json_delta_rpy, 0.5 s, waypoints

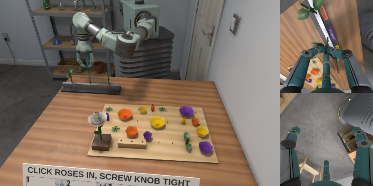R 348 -400 343, 0 0 -100, 0 100 0, 142, tips 0 -82 147, 71 41 147, -71 41 147. L 445 292 170, 5 4 -100, -34 -94 -5, 6, tips 0 10 146, 10 -6 147, -9 -5 146. Base. Camera 492 1307 672, -28 -76 -58, -94 34 0

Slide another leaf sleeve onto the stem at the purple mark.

{"right": {"position": {"x": -0.1, "y": 0.3, "z": 0.1}, "rotation": {"roll": 0.0, "pitch": -0.1, "yaw": 0.0}}, "left": {"position": {"x": 0.4, "y": 0.4, "z": -42.9}, "rotation": {"roll": -0.1, "pitch": -0.1, "yaw": 0.0}, "grip": 0.00, "thumb": {"thumb_x": 0.0, "thumb_y": -8.1, "thumb_z": -4.3}, "index": {"index_x": -10.8, "index_y": 5.3, "index_z": -5.5}, "middle": {"middle_x": 10.2, "middle_y": 6.5, "middle_z": -6.4}}}
